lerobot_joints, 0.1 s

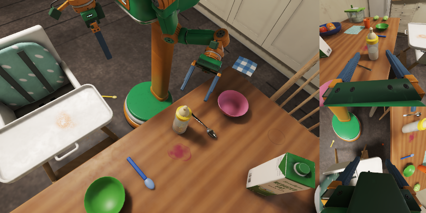R joints 124 -12 -107 78 -44 62 90, 279 140 223, -8 26 -96, 22 95 24, 80. L joints -18 -13 121 114 93 -98 109, 96 414 125, 85 37 -38, 41 -91 1, 80. Torso joints 756. Camera 445 625 690, -33 -37 -87, -79 61 4
{"right_j1.pos": 124.2, "right_j2.pos": -12.1, "right_j3.pos": -106.7, "right_j4.pos": 78.4, "right_j5.pos": -43.7, "right_j6.pos": 62.4, "right_j7.pos": 90.1, "right_grip.pos": 100, "left_j1.pos": -17.9, "left_j2.pos": -12.9, "left_j3.pos": 121.3, "left_j4.pos": 113.5, "left_j5.pos": 92.6, "left_j6.pos": -98.1, "left_j7.pos": 109.4, "left_grip.pos": 100, "t1.pos": 756.4}

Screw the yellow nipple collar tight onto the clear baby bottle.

{"done": true}
